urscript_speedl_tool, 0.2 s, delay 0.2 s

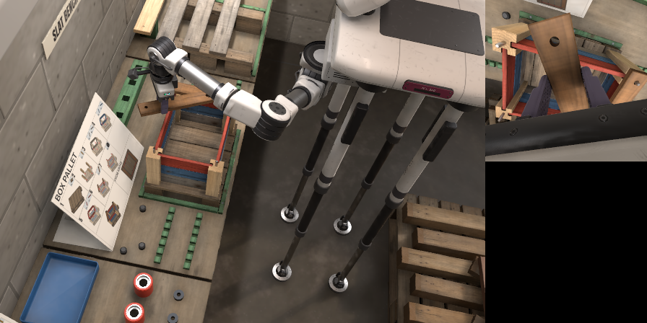R -103 1271 1105, 0 100 0, -34 0 94, 43. Base. Camera 1583, 10 81 58, 99 -12 0

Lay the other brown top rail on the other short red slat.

speedl(in_tool([-0.066, -0.125, 0.077, 0.00, 0.03, 0.84]), a=5)
rq_move(177)
set_base([0.000, 0.000, 0.00])
